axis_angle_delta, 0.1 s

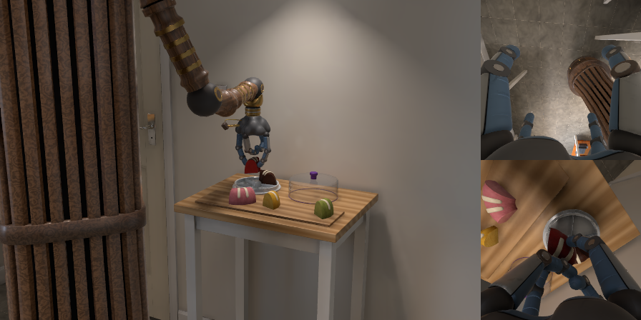R 361 -706 120, -1 0 -100, 64 -77 0, 0, tips 0 27 140, 29 0 183, 0 34 125, -29 0 183. L 587 -20 269, 0 0 -100, 0 -100 0, 195, tips 0 110 179, 110 0 179, 0 -110 179, -110 0 179. Camera -1621 79 670, 91 -34 -25, -35 -94 0

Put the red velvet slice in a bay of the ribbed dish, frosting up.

right position: 4.4 0.5 0.0; rotation: -0.02 -0.06 1.00 6.5; gripper: 0.0; thumb: 0.0 0.7 -1.8; index: -1.0 0.0 -0.4; middle: 0.0 0.0 0.7; ring: 1.0 0.0 -0.4
left position: 0.0 0.0 0.0; rotation: -0.36 0.18 0.91 0.1
